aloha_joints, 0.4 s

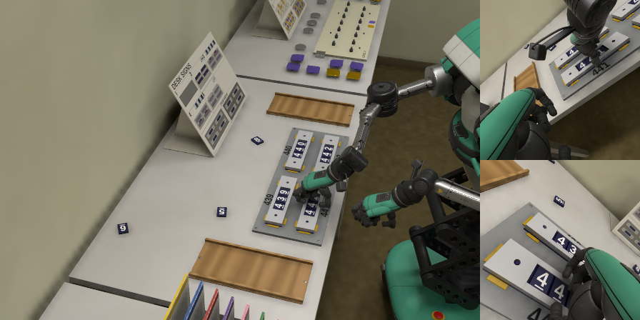R joints 92 -10 -88 63 41 -87 88, 583 152 802, 0 0 -100, 97 -24 0, 24, tips 16 20 106, 17 74 107, 6 43 74, -10 40 67, -21 39 60. L joints 97 103 -81 135 80 -56 22, 433 321 891, 0 -1 -100, -97 24 0, 30, tips 16 -16 107, 16 -78 108, 6 -43 74, -10 -40 66, -21 -39 60. Torso joints 160. Base. Camera 755 1489 2023, 3 -79 -62, -100 -4 0
[1.700, 1.790, -1.412, 2.352, 1.403, -0.980, 0.391, 0.31, 0.016, -0.016, 0.107, 0.016, -0.078, 0.108, 0.006, -0.043, 0.074, -0.010, -0.040, 0.066, -0.021, -0.039, 0.060, 1.602, -0.174, -1.530, 1.097, 0.711, -1.520, 1.540, 0.25, 0.016, 0.020, 0.106, 0.017, 0.074, 0.107, 0.006, 0.043, 0.074, -0.010, 0.040, 0.067, -0.021, 0.039, 0.060, 0.160, 0.000, 0.000, 0.000]

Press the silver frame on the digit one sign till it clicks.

[1.699, 1.783, -1.412, 2.343, 1.405, -0.980, 0.388, 0.31, 0.016, -0.015, 0.107, 0.016, -0.078, 0.108, 0.007, -0.044, 0.074, -0.010, -0.040, 0.065, -0.021, -0.039, 0.059, 1.578, -0.183, -1.543, 1.068, 0.698, -1.493, 1.540, 0.27, 0.017, 0.019, 0.106, 0.016, 0.075, 0.107, 0.006, 0.043, 0.074, -0.010, 0.040, 0.066, -0.021, 0.039, 0.060, 0.160, 0.000, 0.000, 0.000]
